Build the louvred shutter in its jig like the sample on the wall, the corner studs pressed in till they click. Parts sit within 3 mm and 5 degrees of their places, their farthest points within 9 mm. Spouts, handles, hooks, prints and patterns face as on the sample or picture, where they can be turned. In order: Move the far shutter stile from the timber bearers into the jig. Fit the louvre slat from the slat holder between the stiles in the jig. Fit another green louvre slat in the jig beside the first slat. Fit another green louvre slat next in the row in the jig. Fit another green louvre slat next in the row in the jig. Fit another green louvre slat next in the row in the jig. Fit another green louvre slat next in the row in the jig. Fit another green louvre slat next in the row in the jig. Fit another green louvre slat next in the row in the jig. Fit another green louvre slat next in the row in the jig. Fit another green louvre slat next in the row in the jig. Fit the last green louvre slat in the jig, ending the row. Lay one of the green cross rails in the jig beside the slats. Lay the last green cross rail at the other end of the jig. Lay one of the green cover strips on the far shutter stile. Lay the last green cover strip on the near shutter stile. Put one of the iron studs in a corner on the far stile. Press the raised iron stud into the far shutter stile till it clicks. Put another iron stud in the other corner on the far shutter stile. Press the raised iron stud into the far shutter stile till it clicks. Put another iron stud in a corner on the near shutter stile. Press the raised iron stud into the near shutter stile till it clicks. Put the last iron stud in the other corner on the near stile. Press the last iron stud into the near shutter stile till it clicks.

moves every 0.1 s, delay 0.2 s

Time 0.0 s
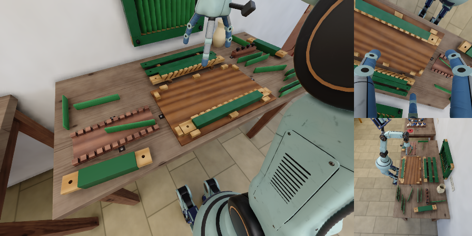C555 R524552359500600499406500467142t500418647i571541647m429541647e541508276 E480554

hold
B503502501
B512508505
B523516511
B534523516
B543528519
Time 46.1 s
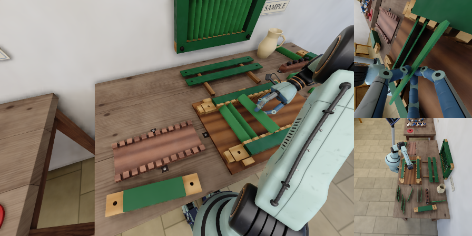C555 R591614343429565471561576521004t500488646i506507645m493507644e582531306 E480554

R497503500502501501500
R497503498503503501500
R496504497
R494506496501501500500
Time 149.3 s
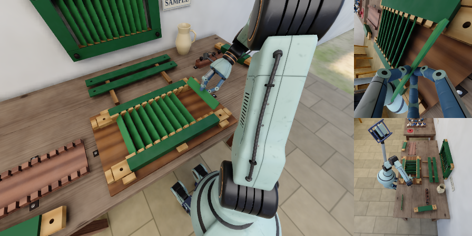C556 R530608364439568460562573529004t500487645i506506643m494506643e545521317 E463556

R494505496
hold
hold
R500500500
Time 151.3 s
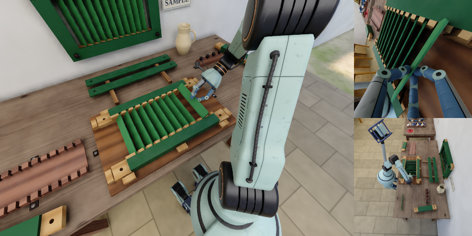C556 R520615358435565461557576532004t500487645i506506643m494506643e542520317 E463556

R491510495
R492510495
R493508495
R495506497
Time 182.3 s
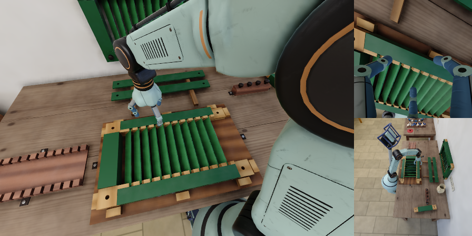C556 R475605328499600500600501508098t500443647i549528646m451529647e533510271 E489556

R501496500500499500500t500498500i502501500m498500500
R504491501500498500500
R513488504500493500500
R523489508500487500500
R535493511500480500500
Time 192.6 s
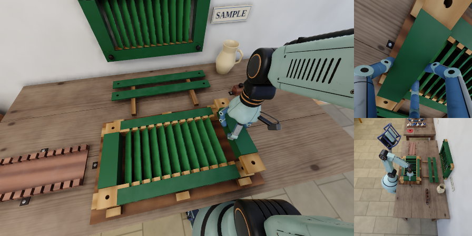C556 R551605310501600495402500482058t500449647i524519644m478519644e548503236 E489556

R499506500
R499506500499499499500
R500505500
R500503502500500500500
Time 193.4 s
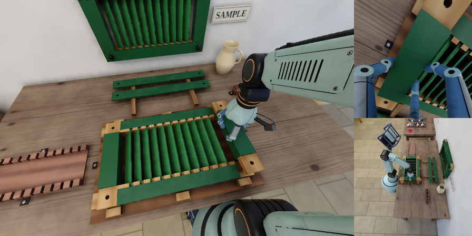C556 R551609311501600493402500480058t500449647i524519644m478519644e548503240 E489556

R500506499502500500500
R500509499
R499509499
R498508499
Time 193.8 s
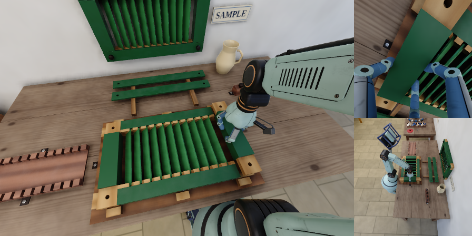C556 R551612310500600496402499480058t500449647i524519644m478519644e548503239 E489556

R499508499
R499507500
R499506500t500519497i491489495m507490496
R500505500
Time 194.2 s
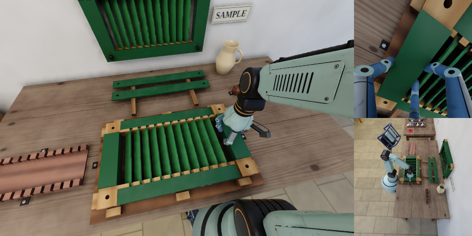C556 R550616310500600496402500480058t500449647i524519644m478519644e548503241 E489556

R500503500
hold
Ri491488496m508489496
hold
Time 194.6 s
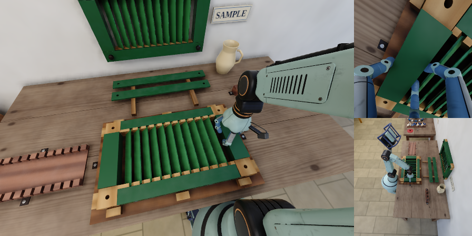C556 R550618310500600496402500480058t500449647i523519644m478519644e548503243 E489556

hold
R500500500t500510499i496494498m504495498
Rt500501500i500500499m501500500
Rt500498500i502501500m498501500
Rt500496500i503502500m496502500
Rt500490500i516507501m483507501
Rt500488500i525510502m474509502
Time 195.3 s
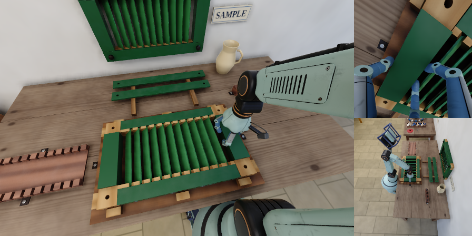C556 R550618310500600496402500480062t500447647i525521644m477521644e548503243 E489556

Rt500495500i520506502m480506502
Rt500503500i510502501
Rt500508500m497500500
Ri500499500
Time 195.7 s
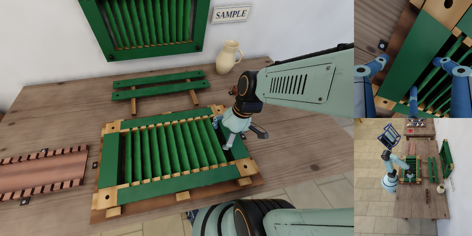C556 R550618310500600496402500480098t500437647i547529646m454528647e548503243 E489556

R500498500i500499500
R500493500
R500486502
R500480505
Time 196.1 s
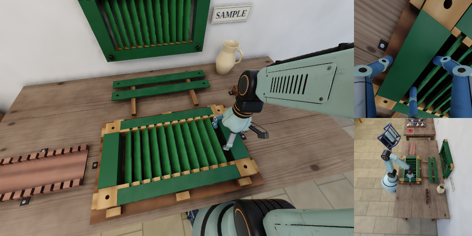C556 R550617310500600496402500480094t500444647i548528646m453528647e548503242 E489556

R497478515500499500500
R491479529500495500500
R481485540501489501500
R468493544501481501500
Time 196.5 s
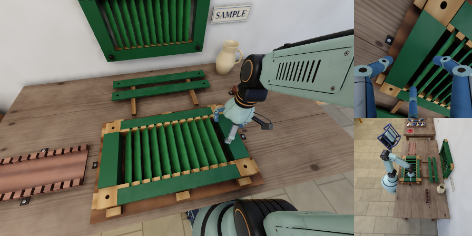C556 R549608315501600496402500478094t500444647i548528646m453528647e548503241 E489556

R460499545501476501500
R457501545502474501500
R457502545502474501500
R456502545502474501500
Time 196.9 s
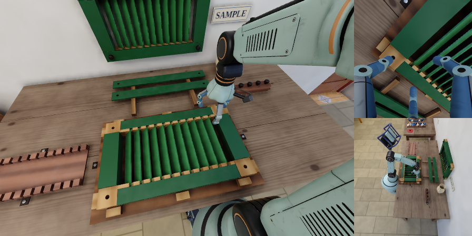C556 R535606334501600497413499451094t500444647i548528646m453528647e548504256 E489556

R456502546503474501500
R456501545503474501500
R456501545502473501500
R457502545502474500500
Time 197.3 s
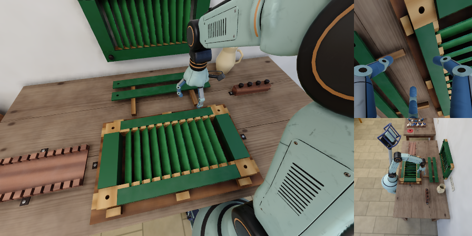C556 R516606355501600500439500421094t500444647i548528646m453528647e542510275 E489556

R457502545503474500500
R457502544503474500500
R460501542502476500500
R464501539502478500500
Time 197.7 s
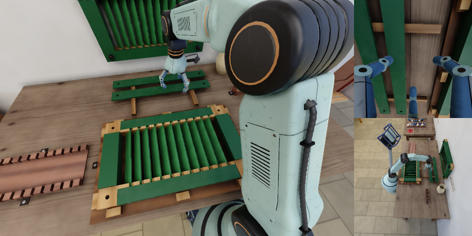C556 R497607374501600502474502403094t500444647i548528646m453528647e532521293 E489556

R468502534502480500500
R472503529502483500500
R478505524502487501500
R484508518501491501500
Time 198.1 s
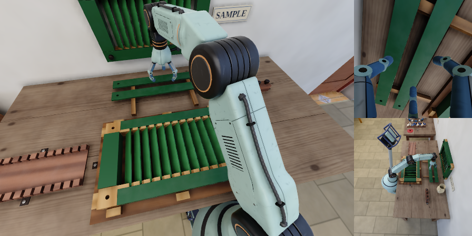C556 R482607391500600504506504400094t500444647i548528646m453528647e521539308 E489556

R490508513501495500500
R495507508501498500500
R498505503
hold
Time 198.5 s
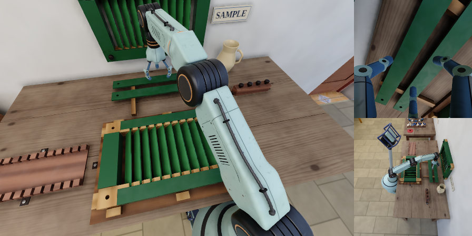C556 R476610398499600505518505402094t500444647i548528646m453528647e515556316 E489556

hold
hold
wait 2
R500503501500499500500
R500507503
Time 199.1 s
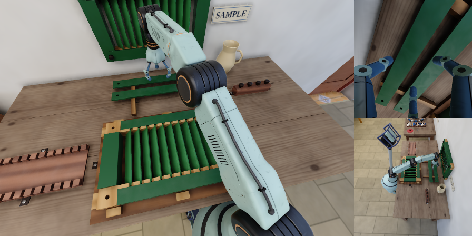C556 R476611398499600505518506402094t500444647i548528646m453528647e514557317 E489556

R499513504
R498517505
R499517504
R499516504
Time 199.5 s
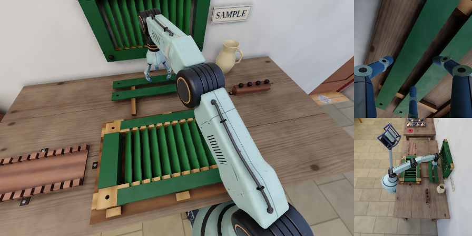C556 R476615399499600505519505402094t500444647i548528646m453528647e514559318 E489556

R499515503
R499514503
R500510502
R500506501
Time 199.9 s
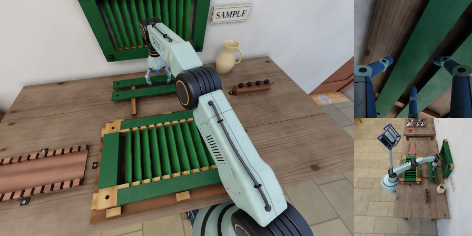C556 R475622401499600505519505402094t500444647i548528646m453528647e513563319 E489556

R500503500
hold
hold
hold
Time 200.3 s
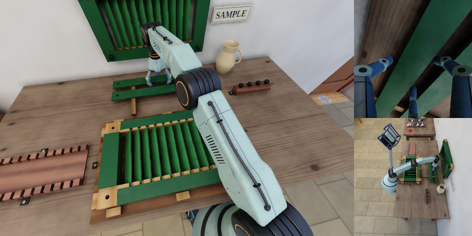C556 R475625401499600505519505402094t500444647i548528646m453528647e513564319 E489556

Rt500511500i490494500m510494500
hold
Rt500510500i490494500m510494500
Rt500501500i499499500m501499500
Rt500506499i493495499m507495499
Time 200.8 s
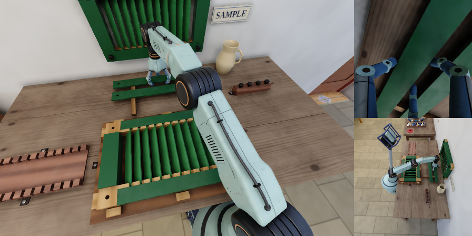C556 R475625401499600505519506402076t500454647i540523647m461523647e513563319 E489556

Rt500512498i486491497m514491497
Rt500516496i482489495m518489495
Rt500516496i486490496m514490496
Rt500521495i488488496m512488496
Rt500519496i487489496m514487495
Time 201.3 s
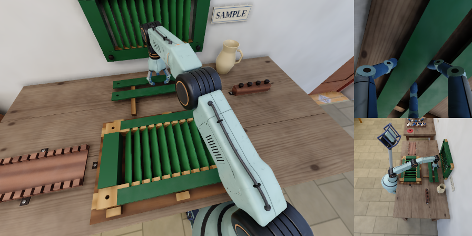C556 R475625401499600505519505402064t500455647i532521645m469521646e513563319 E489556

R500497500
R500493499m512488495
R501487495
R503480489
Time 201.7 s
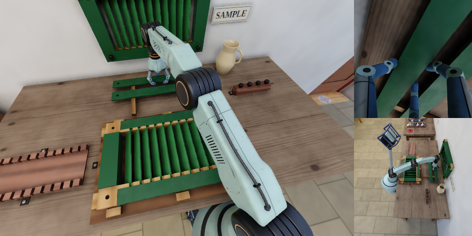C556 R475624401499600505519506402059t500455646i527521645m473521645e513563319 E489556

R505478478
R508484464
R510488453i491488496m509488496
R511490446
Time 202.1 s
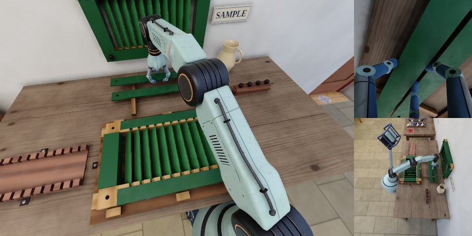C556 R476617396499600505519506402059t500455646i526521645m474521645e515552314 E489556

R512491441
R512492439
R512492439
R512492441
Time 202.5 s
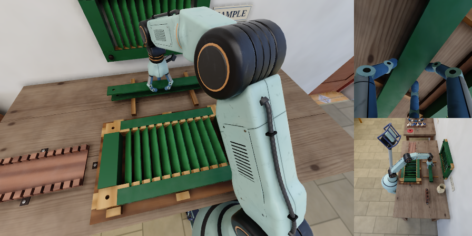C556 R481613374499600506519506402059t500455646i526521645m474521645e523527297 E489556

R511492443
R510493448
R509494455
R508495462
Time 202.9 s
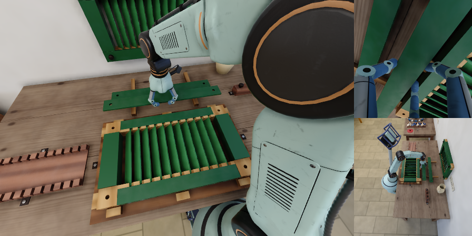C556 R485609348499600507519507402059t500455646i526521645m474521645e533513278 E489556

R506500470
R504507480
R502512489
R500510496
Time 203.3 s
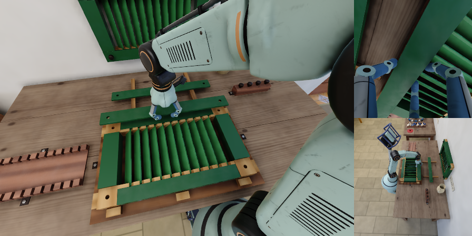C556 R489607331499600506519506402059t500455646i526521645m474521645e540507267 E489556

R500506499
hold
hold
hold
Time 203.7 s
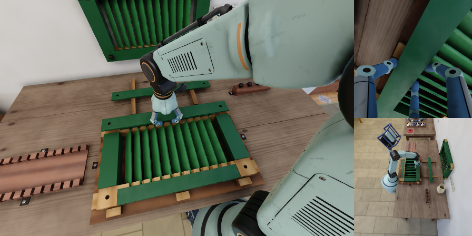C556 R489611328499600506519506402059t500455646i526521645m474521645e540507266 E489556

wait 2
R499502501
R499505502500501499500
R500506502
R500506501500500499500
R500506501
